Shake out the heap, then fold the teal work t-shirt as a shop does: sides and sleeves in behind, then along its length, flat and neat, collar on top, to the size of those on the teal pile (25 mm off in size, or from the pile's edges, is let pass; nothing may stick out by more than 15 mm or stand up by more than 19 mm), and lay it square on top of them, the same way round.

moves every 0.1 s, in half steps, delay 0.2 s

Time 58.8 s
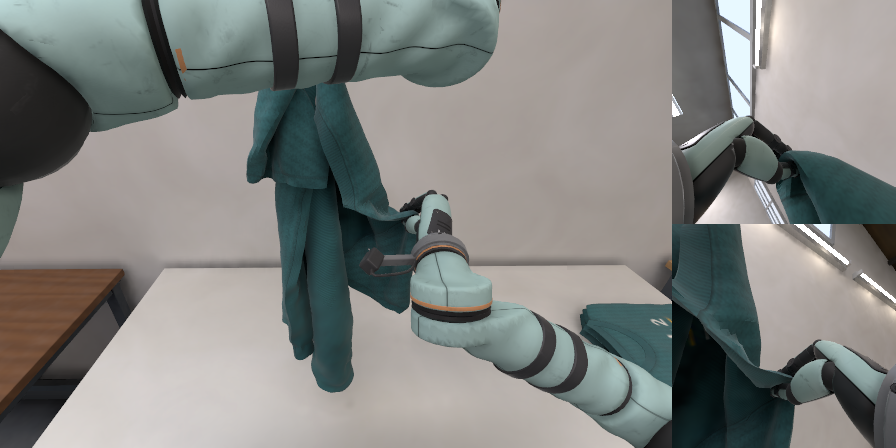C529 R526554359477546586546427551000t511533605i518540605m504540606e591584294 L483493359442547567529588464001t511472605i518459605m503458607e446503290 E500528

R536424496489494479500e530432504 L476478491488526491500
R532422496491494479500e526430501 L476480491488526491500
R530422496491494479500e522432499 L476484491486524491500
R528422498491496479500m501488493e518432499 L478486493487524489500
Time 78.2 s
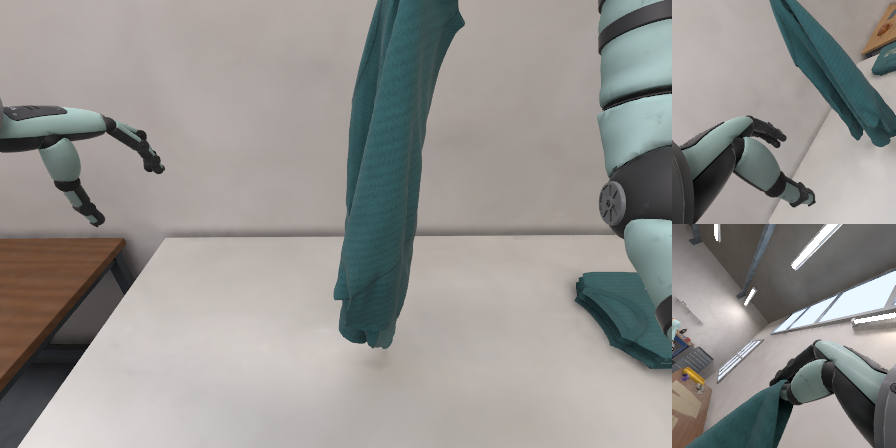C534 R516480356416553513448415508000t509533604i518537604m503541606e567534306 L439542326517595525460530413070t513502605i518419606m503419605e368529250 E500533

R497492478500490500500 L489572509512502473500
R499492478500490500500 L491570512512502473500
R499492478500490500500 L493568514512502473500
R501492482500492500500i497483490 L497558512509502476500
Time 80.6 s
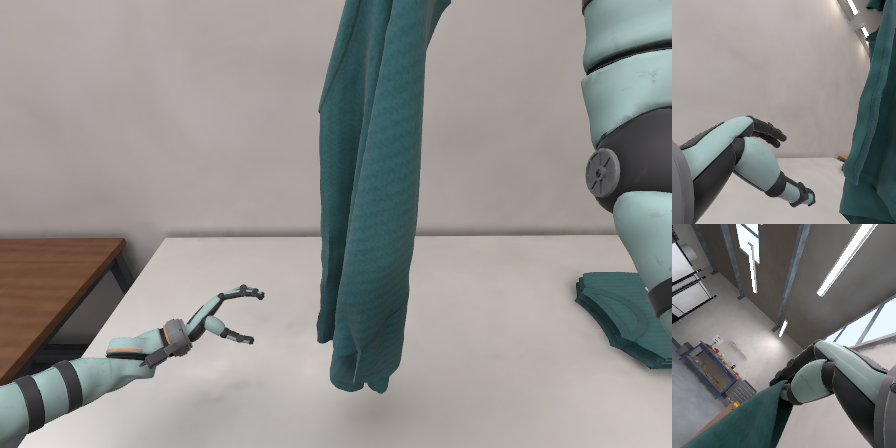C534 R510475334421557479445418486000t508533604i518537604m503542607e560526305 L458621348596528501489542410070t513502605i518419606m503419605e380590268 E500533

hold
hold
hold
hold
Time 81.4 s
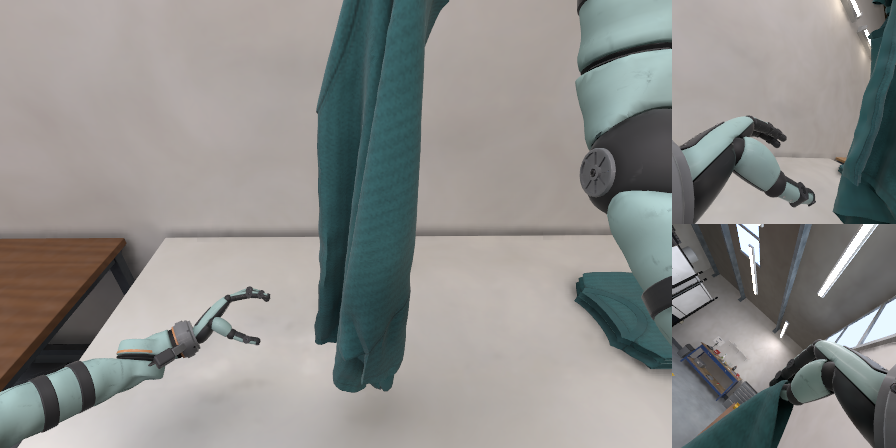C534 R510475334421557479445418485000t508533604i518537604m503542607e559526305 L460622348597526500489541409070t513502605i518419606m503419605e383592270 E500533

hold
hold
hold
E501502
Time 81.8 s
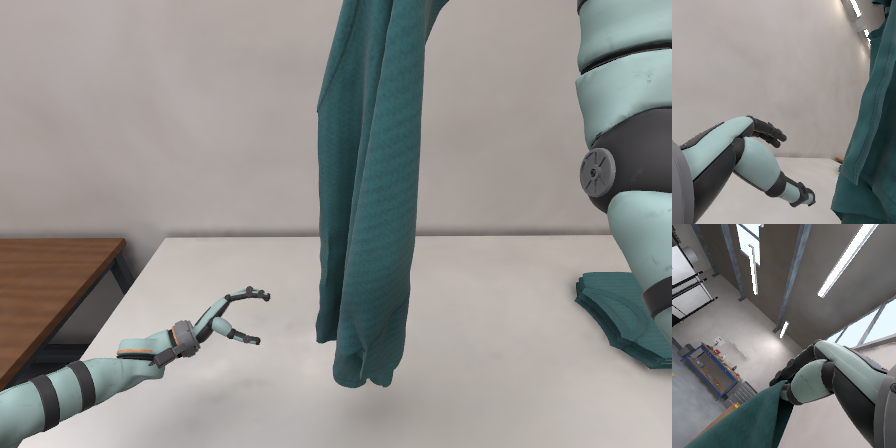C534 R510475334421557479445418485000t508533604i518537604m503542607e559526305 L460622348597526500489541409070t513502605i518419606m503419605e383592270 E500533

E507516
E515536
L502498498 E521549
E518543
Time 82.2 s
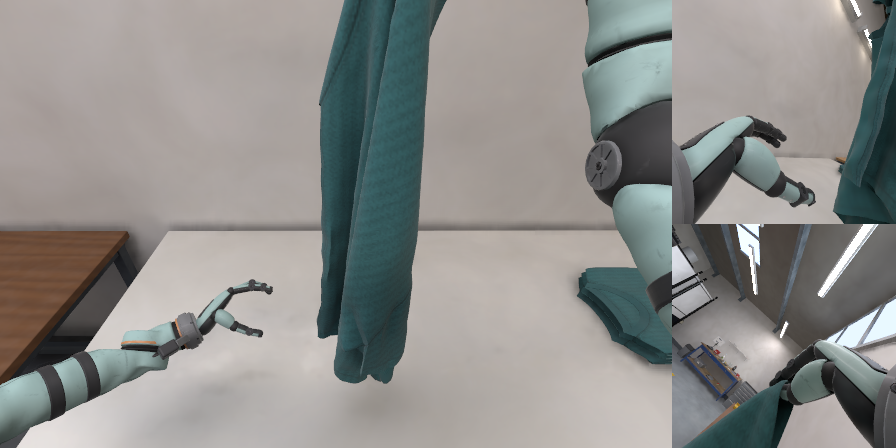C536 R511474334420557480445418486000t508533604i518537604m503542607e560525304 L462621349597526499488541410070t513502605i518419606m503419605e383591272 E501535

L502496498
hold
hold
hold
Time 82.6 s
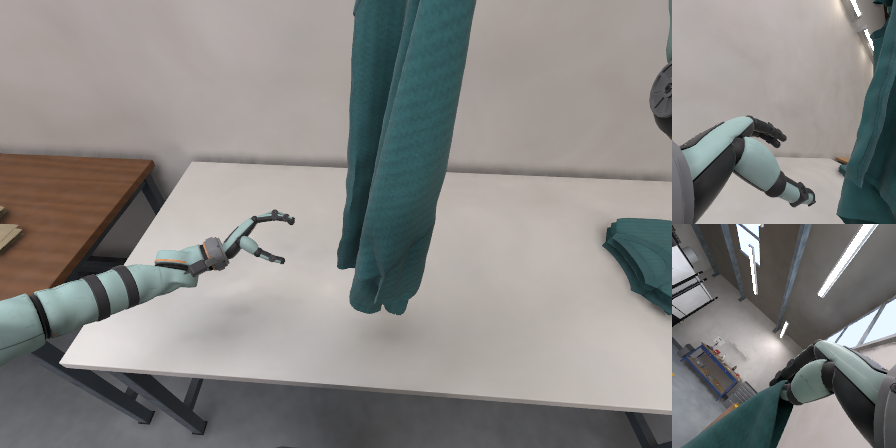C546 R519470334419557485444418490000t508533604i518537604m503542607e565521302 L471618353596526492482541411070t513502605i518419606m503419605e387587282 E505545

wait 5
L513494485496498496500m500502500
L526492473492496494500t500494500i500506500m500505500
L538490464491494489500t500490500i500510500
L548490459487490485500m500505500
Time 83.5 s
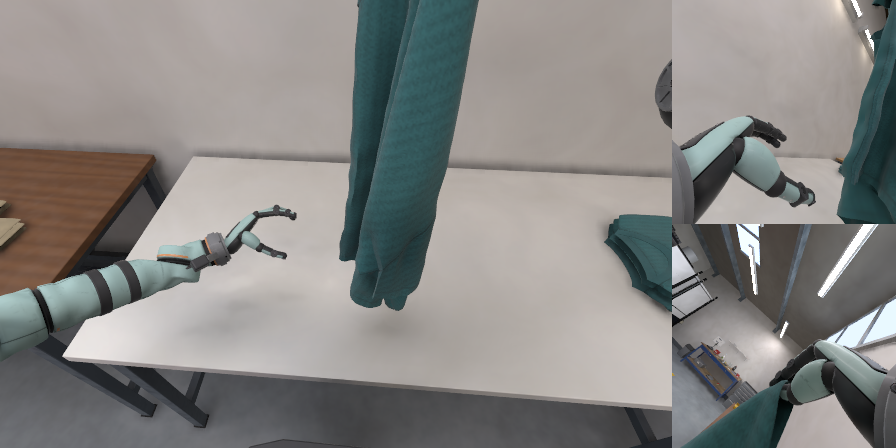C546 R519470334419557486444418490000t508533604i518537604m503542607e566521301 L473617351597524493483539410069t513502605i518419606m503420605e387589280 E505545

L556492461485490483500t500498500i500503500m500505500
L558494467487490485500t500498500i500502500m500505500
L559496477489492487500t500495500i500504500m500502500
L563498487492496492500t500500499i500501500m500502500
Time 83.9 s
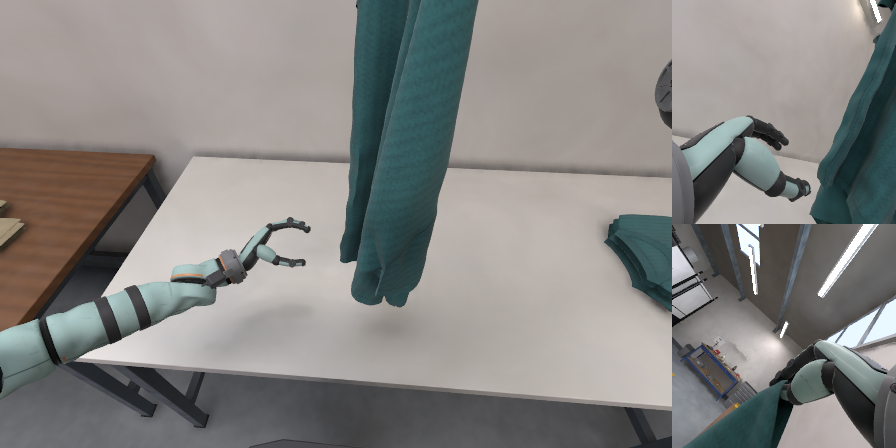C546 R519470334419557486444418490000t508533604i518537604m503542607e566521302 L483616343599514497493531405054t513493605i518428606m503427605e390600272 E505545

L564500496496498496500t500496500i500503500m500503500
L562502499t500501500i500499500m500501500
L552502501t500501500
L538500502
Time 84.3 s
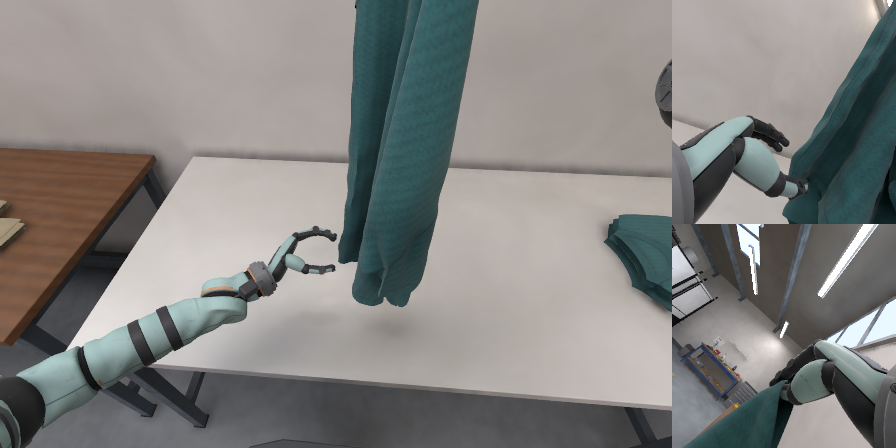C546 R519470335419557486444418490000t508533604i518537604m503542607e566521302 L497616341600508500498526403048t513491605i518431606m503430605e400609271 E505545

L520500501
hold
hold
hold
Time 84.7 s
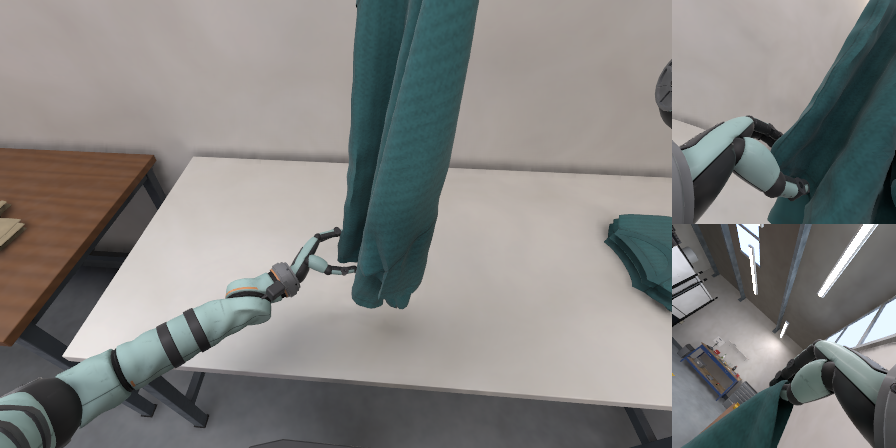C546 R519470334419557486444418490000t508533604i518537604m503542607e565521302 L503617341600509500498526403050t513492605i518430606m503429605e405611272 E505545

hold
L500496498
hold
hold
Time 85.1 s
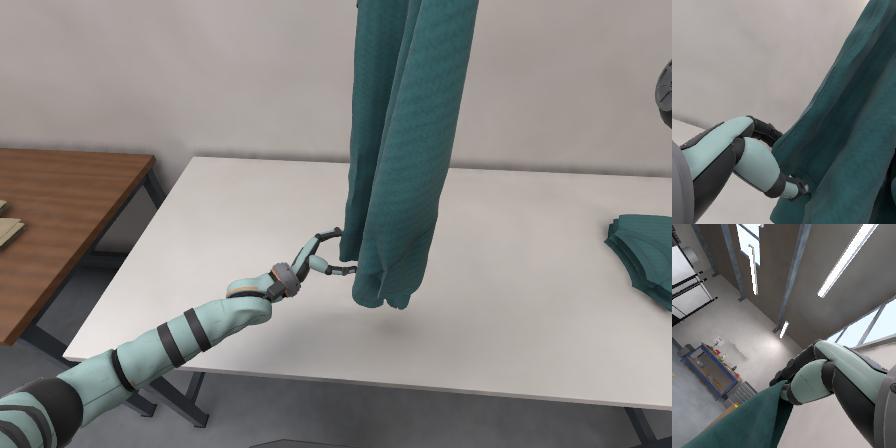C546 R519470335419557486444418490000t508533604i518537604m503542607e566521302 L503617341600509500498526403050t513492605i518430606m503429605e405611272 E505545

Lt500498500i500501500m500502500
Lt500495500i500504500m500505500
hold
Lt500495500i500504500m500505500
Lt500496500i500505500m500505500
Lt500496500i500505500m500505500
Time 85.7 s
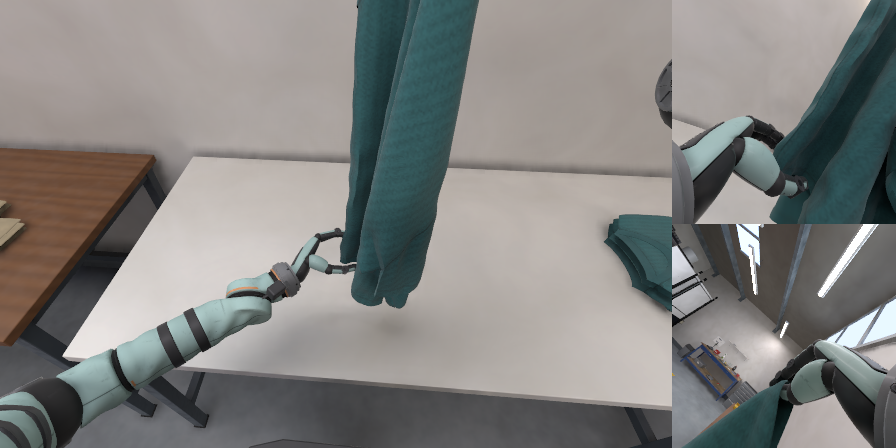C546 R519470335419557486444418490000t508533604i518537604m503542607e566521302 L503617341600509500498526403042t513488605i518433606m503434605e405611272 E505545

Lt500496500i500506500m500505500
Lt500496500i500506500m500505500
Lt500496500i500506500m500505500
Lt500496500i500507500m500505500
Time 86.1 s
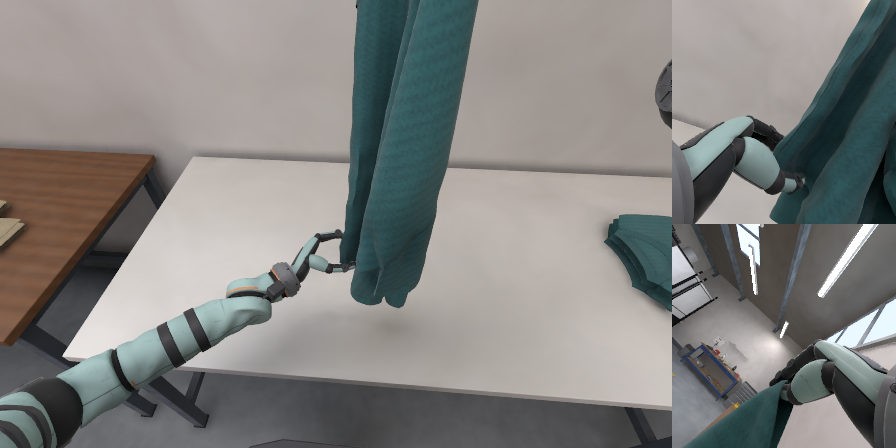C546 R519470335419557486444418490000t508533604i518537604m503542607e565521302 L503617341600509500498526403032t513484605i518439606m503439605e405611272 E505545

Lt500495500i500507500m500505500
Lt500495500i500507500m500505500
Lt500495500i500507500m500505500
Lt500495500i500507500m500505500
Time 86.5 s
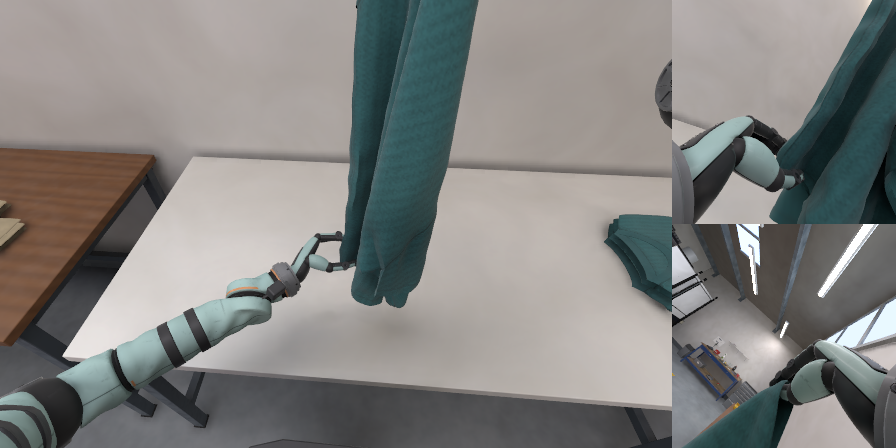C546 R519470335419557486444418490000t508533604i518537604m503542607e565521302 L503617341600509500498526403021t513479605i518447606m504445605e405611272 E505545

Lt500495500i500507500m500505500
Lt500495500i500507499m500505500
Lt500495500i500508498m500506500
Lt500495500m500506500
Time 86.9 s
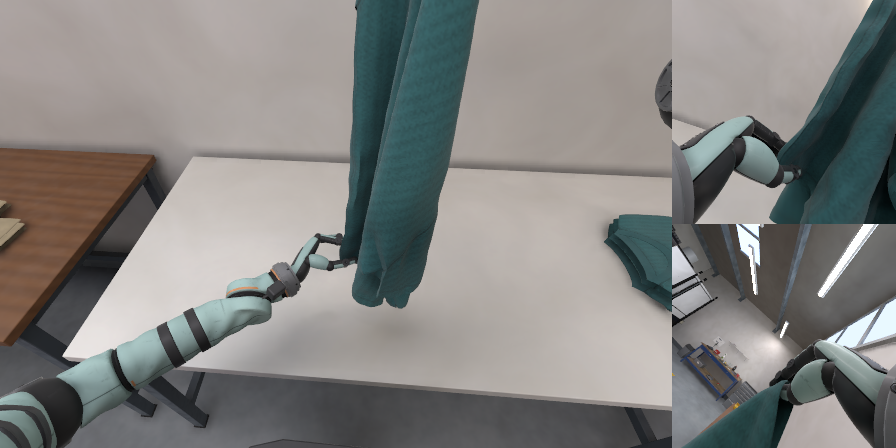C546 R519470335419557486444418490000t508533604i518537604m503542607e565521302 L503617341600509500498526403007t513473605i518456606m504452606e405611272 E505545

Lt500494500m500506500
Lt500493500m500506500
Lt500494499i500502499m500504499
Lt501486495i499509496m500505497
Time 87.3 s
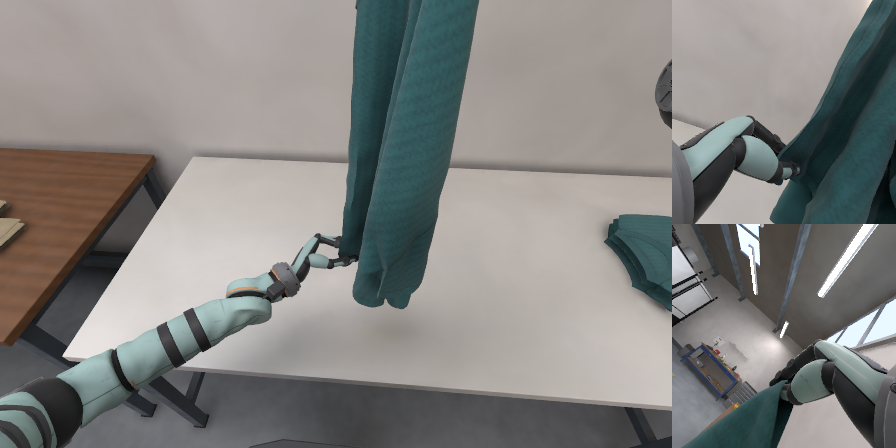C546 R519470335419557486444418490000t508533604i518537604m503542607e565521302 L503617341600509500498526403000t513471606i518458605m503458606e405611272 E505545

Lt502474489i497517492m501509495
Lt504465483i496522488m501512493
hold
hold
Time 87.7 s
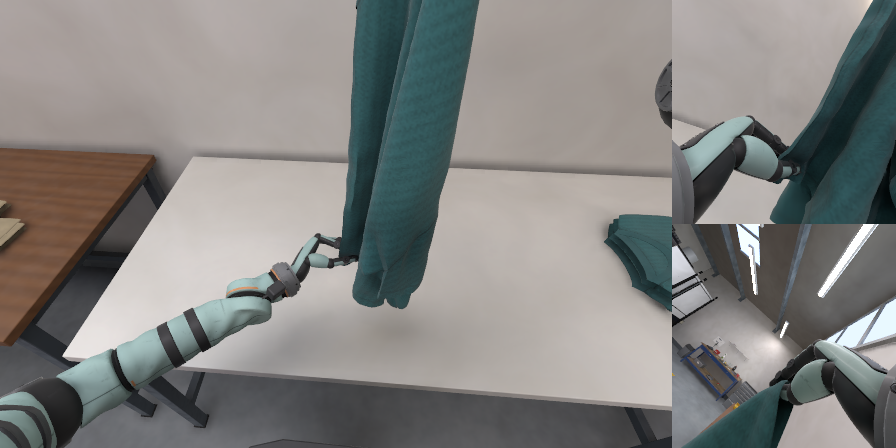C546 R519470335419557486444418490000t508533604i518537604m503542607e565521302 L503617341600509500498526403000t513471606i519460605m504460606e405611272 E505545

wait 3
R504496496 L498494498
R520494499500502498500 L486482499502498506500
R538490504500508498500 L472468500503498512500
R558488507500512498500e521486489 L458448502505496518500
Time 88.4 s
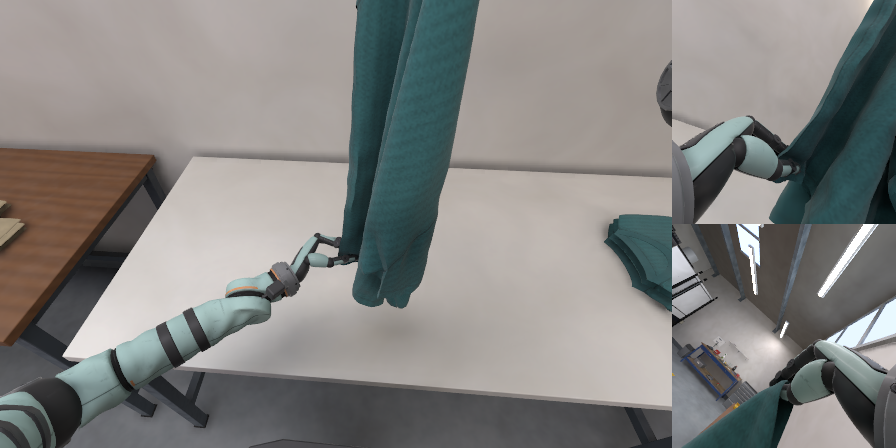C546 R521470335419558486443418491000t508533604i518537604m503542607e566520301 L502615342599511501498526403000t513470606i518459605m504460605e403610271 E505545

R574488510500514498500 L448432503507496524500
R577488512500516498500 L444426503507496526500
R576490510500516498500 L444426503506496528500
R574492510500516498500 L448424503506496528500
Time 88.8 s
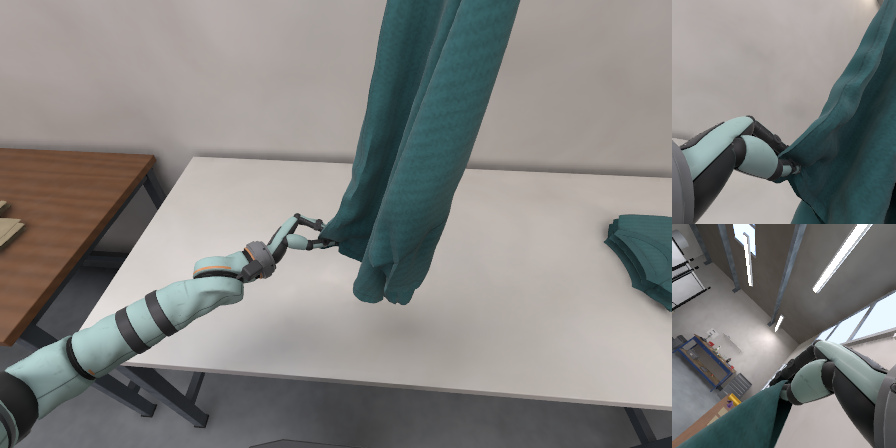C546 R533468337419558493442419496000t508533604i518537604m503542607e571517299 L492605343597525504496530405000t513470606i518459605m504460605e395605272 E505545

R570494510500516498500 L450422503507496526500
R566496506500516498500 L452422505505496524500
R564500506500514496500 L454420505505496522500
R562504505502514496500 L456420506505496522500
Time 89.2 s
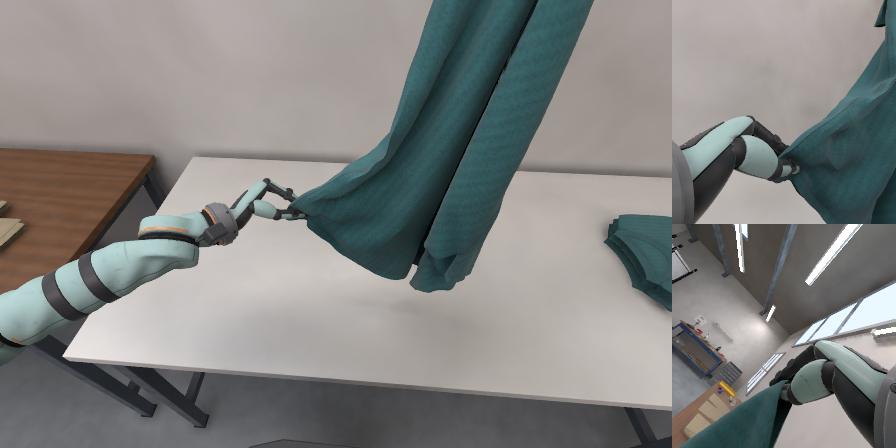C546 R549467340420559503441420503000t508533604i518537604m503542607e579511294 L480589345589544509493534406000t513470606i518459605m504460605e382588275 E505545

R560506503500514498500 L456418508505496522500e464380504
R558512503500514498500 L455418510505496520500e474376499
R556516499500512498500 L457416510505496520500
R554518501500514498500 L461414510505496520500
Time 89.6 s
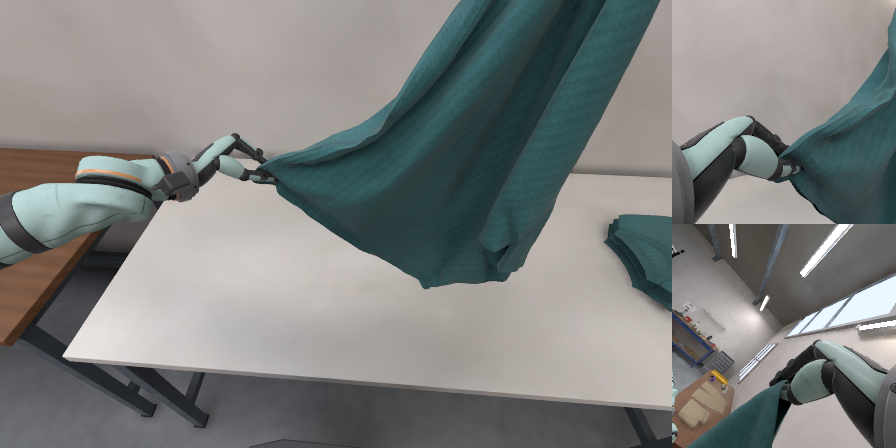C546 R565469342421561512440420510000t509533604i518537604m503542607e586503285 L469570349579559515490537408000t513470606i518459605m504461605e372558277 E505545

R550516503500514498500 L465414510505496522500
R544518502500512496500 L469414510505498522500
R540518502500512496500 L471412508505498520500
R534516502500512498500e513530513 L474412507505496520500
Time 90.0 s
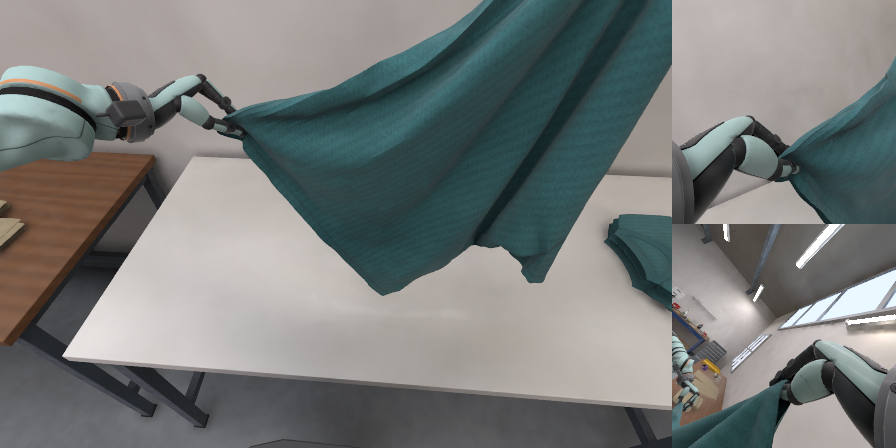C546 R576473343424562519440421516000t509533604i518537604m503542607e591505283 L460552352568570520487539409000t513470606i518459605m504461605e371538274 E505545

R530516502500512498500e509546523 L478412505505496520500
R530522504500512498500 L480412505505496518500
R528524502500510498500 L482410505505496518500
R526526499500510498500 L484410503503496518500
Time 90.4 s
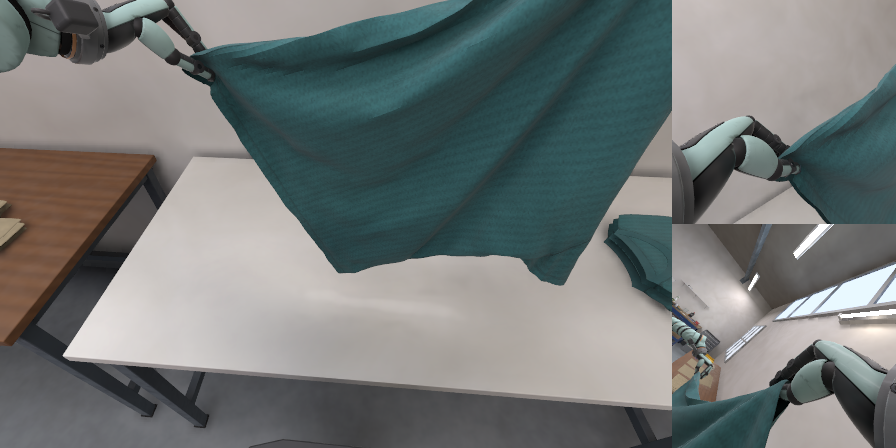C546 R584478344427563526441422521000t509533604i518537604m503542607e594513287 L455534355556579525483541410000t513470606i518459605m504461605e373530275 E505545

R524524499500510498500 L486410503503496518500
R520526499500510498500 L488408501505496520500
R518528499500512498500 L488406501505496520500
R516530499500512500500 L490406501505496518500
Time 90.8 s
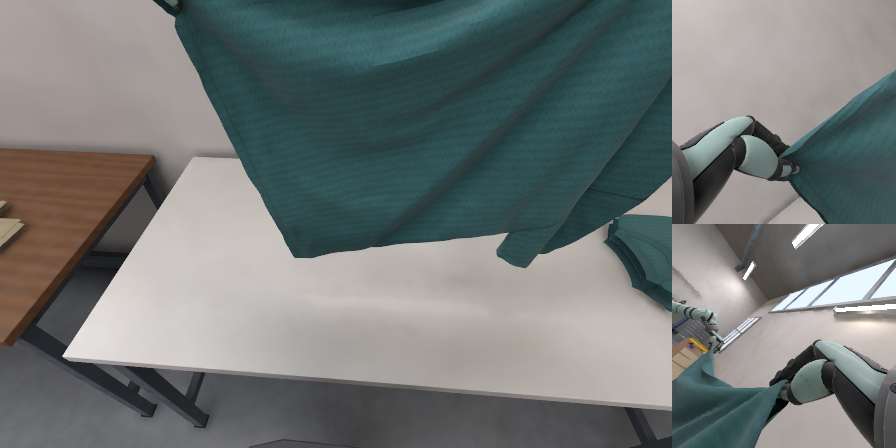C546 R589484345430564532442423526000t509533604i518537604m503542607e597523289 L451514356544585529479541411000t513470606i518459605m504461605e378524280 E505545

R512530499498510500500 L492410502505496518500
R508524498498506498500 L496426500505496516500
R504516498500504498500 L498446498505496510500
R500508496 L498470498504498506500
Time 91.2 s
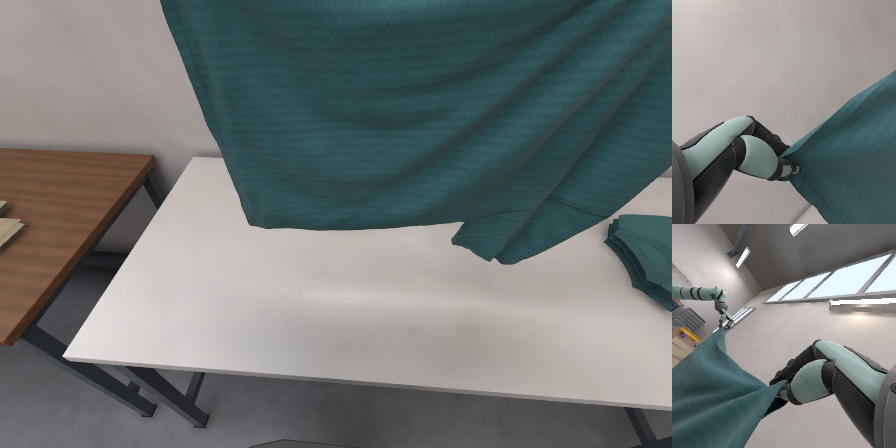C546 R592491346433565537443424531000t509534604i518537604m503542607e599533291 L449496357531589533476541412000t513470606i518459605m504461605e386515286 E505545

hold
R498496496500500500500 L496496496
hold
hold
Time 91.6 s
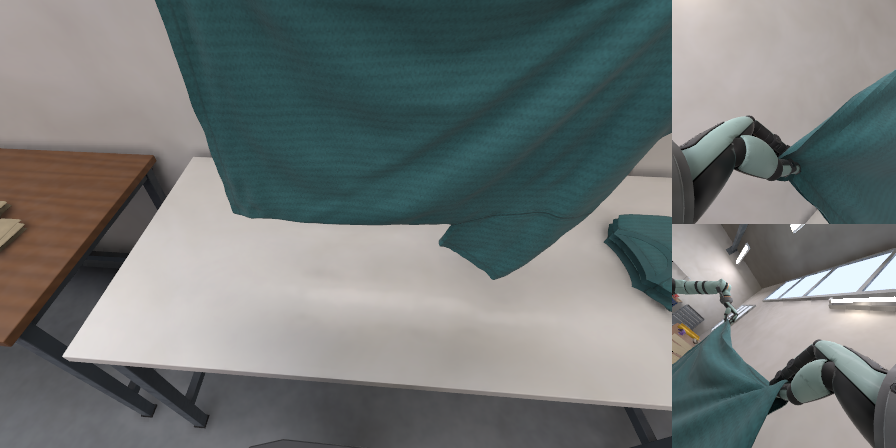C546 R592493346434565538444424532000t509534604i518537604m503542607e599535291 L449492357529589535476542412000t513470606i518458605m504461605e388513287 E505545

hold
R498498498
hold
hold
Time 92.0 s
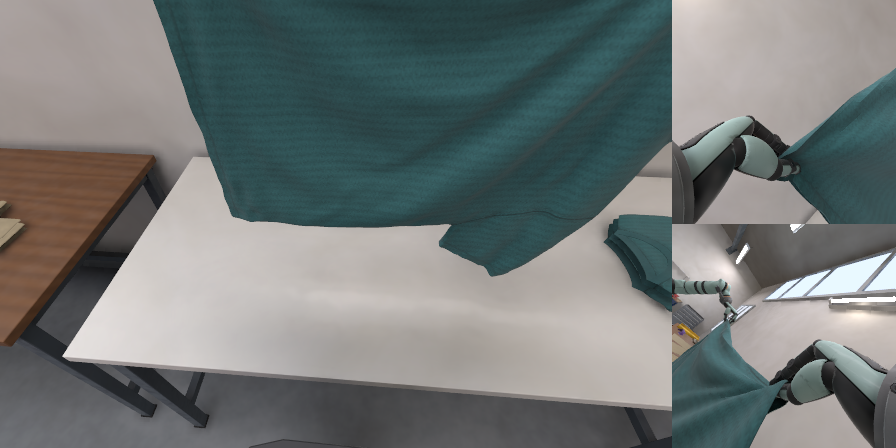C546 R592493346434565538444424532000t509534604i518537604m503542607e599535291 L449492357529589535476542412000t513470606i518458605m504461605e388513287 E505545

hold
hold
E498490
E492466
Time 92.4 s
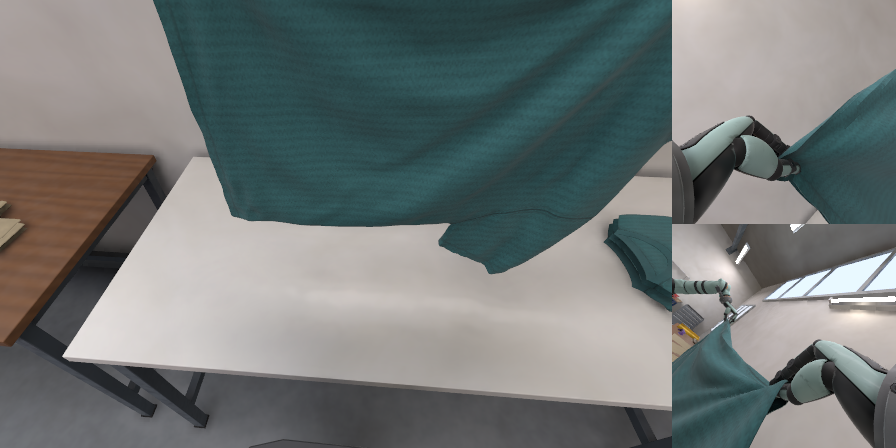C546 R592493346434565538444424532000t509534604i518537604m503542607e599535291 L449492357529589535476542412000t513470606i518458605m504461605e388513287 E505545

E485439
E481425
E483434
hold
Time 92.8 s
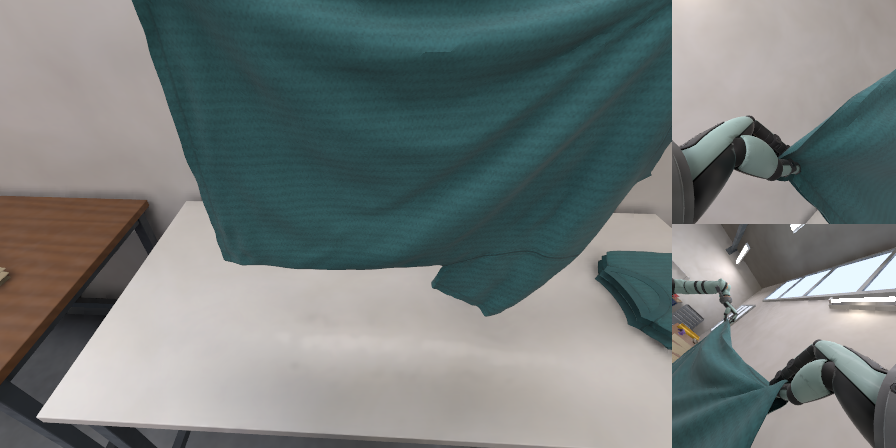C534 R586497348432565534442424529000t509534604i518537604m503542607e596539294 L442497353527589536480542411000t513470606i518458605m504461605e386518279 E502533

hold
hold
hold
hold
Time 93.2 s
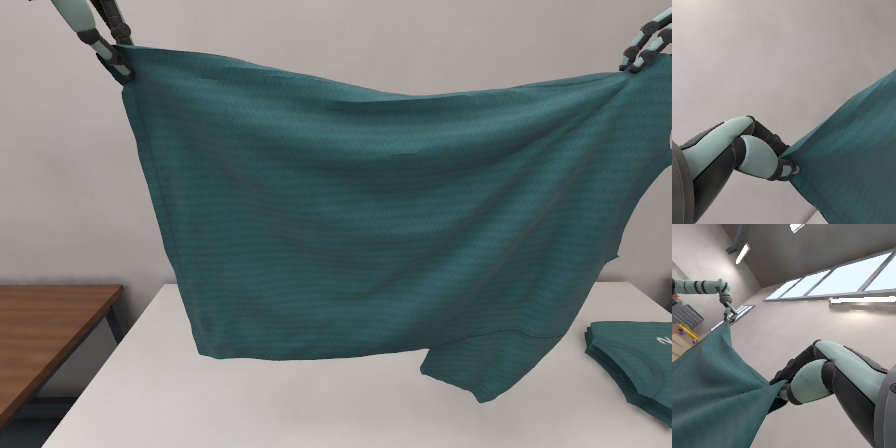C526 R582501351431565532441424527000t509534604i518537604m503542607e593543297 L438501350526589537483542411000t513470606i518458605m504461605e384521274 E500525

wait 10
R501428482 L499430484
R501384474 L499386476
R500488496 L500490498
R498620530e496624540 L498620532
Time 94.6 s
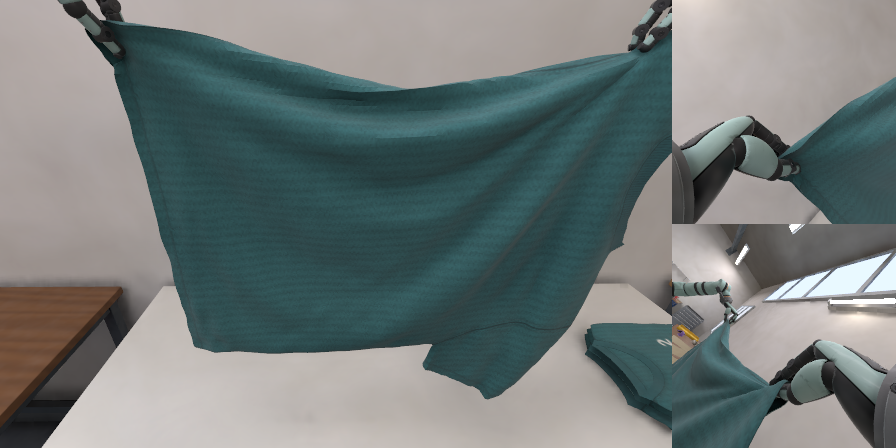C526 R582488348431565531441424527000t509534604i518537604m503542607e593528292 L437488347526589537483541411000t513470606i518458605m504461605e389515275 E500525

R497570526e491574522 L499572526
R499422488e497418478 L499424486498500498500
R502390464e500390466 L500392464
R503518484e500530508 L501520486
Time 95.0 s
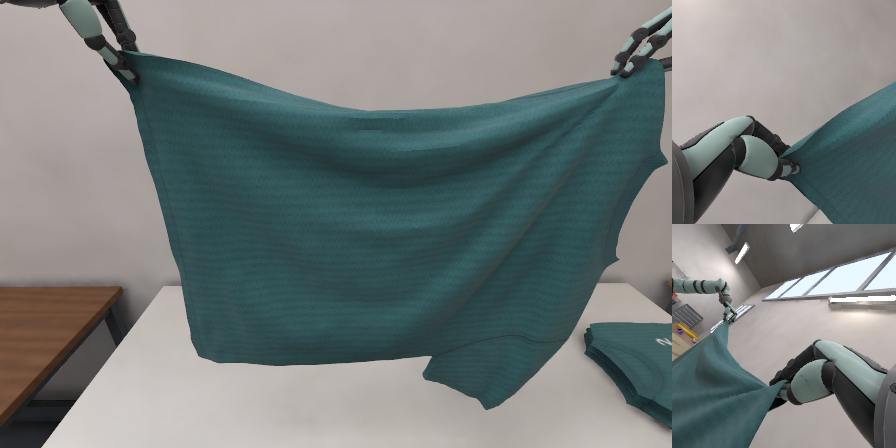C526 R582494351431565531441424527000t509534604i518537604m503542607e592533293 L437494350526589536484541410000t513470606i518458605m504461605e387518274 E500525

R499624520e498632538 L499626522
R499582520 L495582522
R502492498 L494492500
R507470486 L495468484
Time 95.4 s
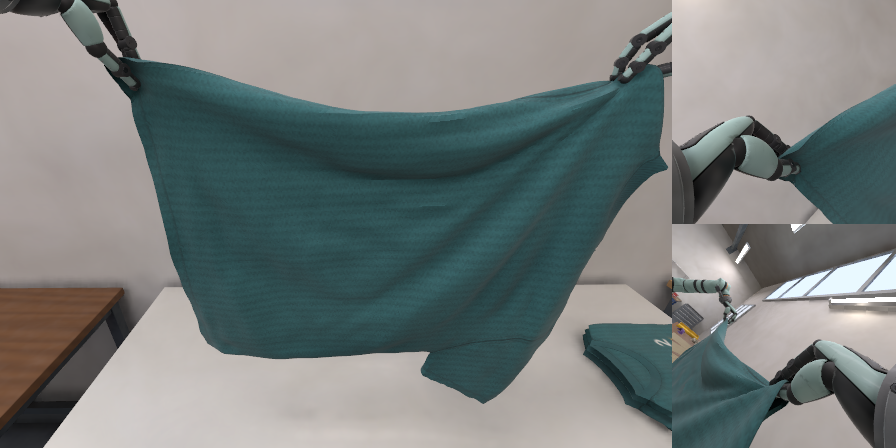C526 R582505353431565533441424527000t509534604i518537604m503542607e592543299 L437504352526589537484542411000t513470606i518458605m504461605e384523277 E500525

R507484482 L495482482
hold
hold
R500498500
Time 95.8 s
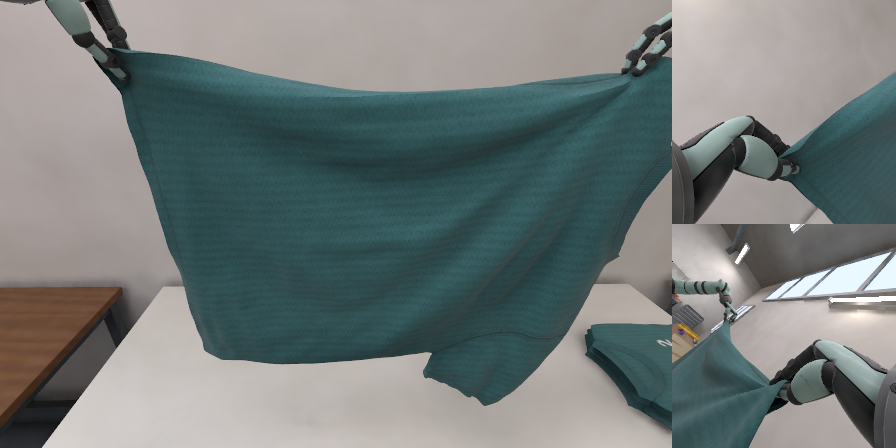C526 R583501350431565532441424527000t509534604i518537604m503542607e594542297 L436500349526589537484542411000t513470606i518458605m504461605e383522274 E500525

hold
hold
hold
hold
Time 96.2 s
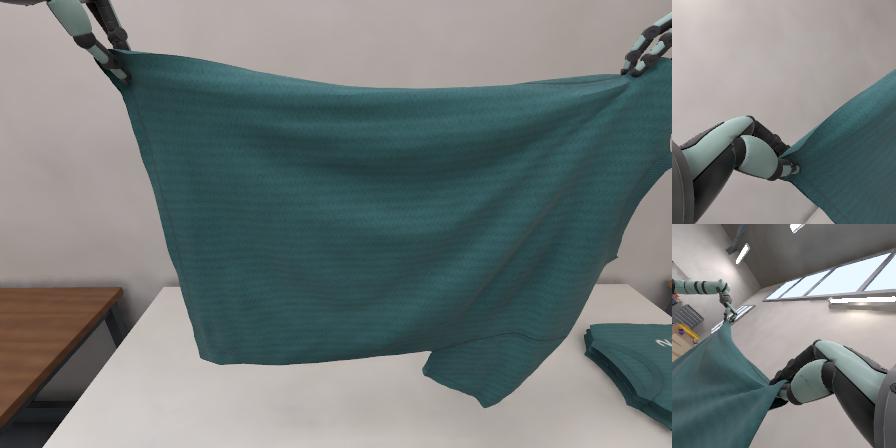C526 R583501351431565532441424527000t509534604i518537604m503542607e594542296 L436501350526589537484541410000t513470606i518458605m504461605e383522274 E500525

L499494490
R498496492 L499494490
R498496492 L498496492
L498498496
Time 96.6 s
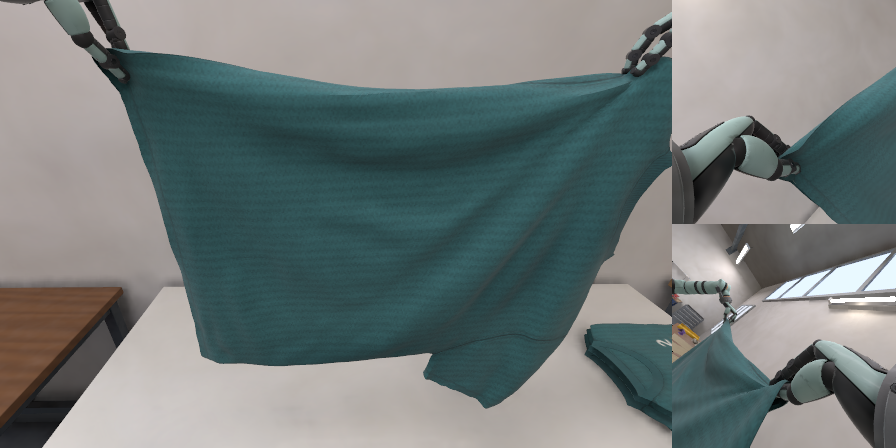C526 R583501350431565532441424527000t509534604i518537604m503542607e594542297 L436500349526589537484542411000t513470606i518458605m504461605e383522274 E500525

hold
hold
hold
R500496496 B498500500
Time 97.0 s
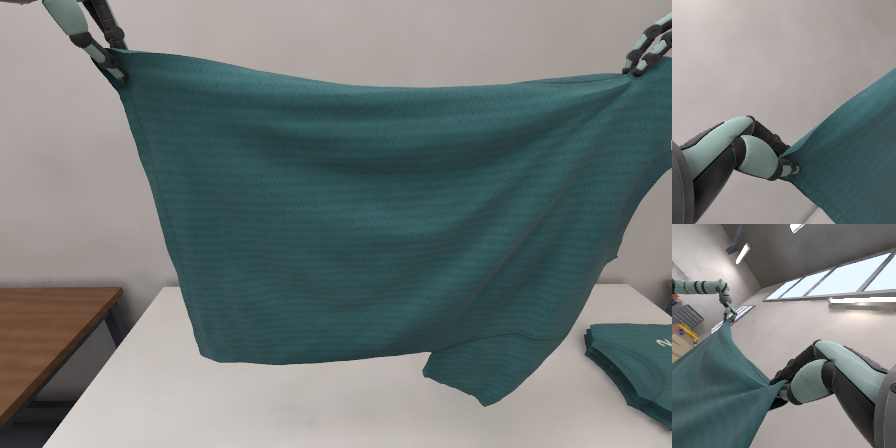C526 R583501350431565532441424527000t509534604i518537604m503542607e594542296 L436501349526589537484542410000t513470606i518458605m504461605e383522273 E500525

B491500500
B480500500
B468500500
B456500500
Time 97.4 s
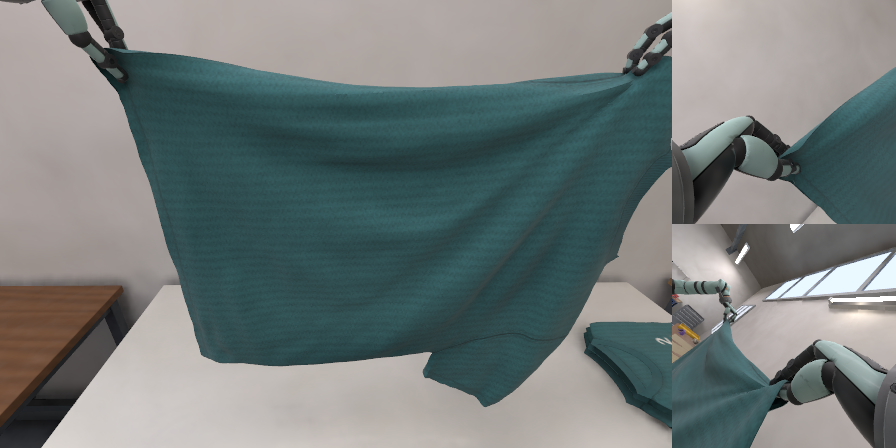C526 R583501350431565532441424527000t509534604i518537604m503542607e594542295 L436501349526589536484541410000t513470606i518458605m504461605e383522272 E500525

B447500501
B441500501
B438500500
B438500500
